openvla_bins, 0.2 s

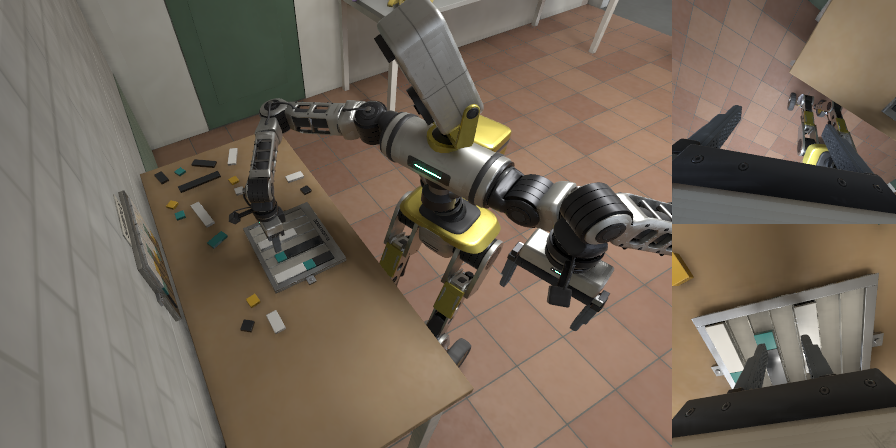R -181 51 1183, 6 66 75, -47 -65 60, 46. L 334 123 663, 5 65 75, -72 -50 48, 110. Base. Camera 975, -5 -66 -75

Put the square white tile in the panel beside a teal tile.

108 101 149 128 129 129 106 128 128 128 128 128 128 255 128 128 128
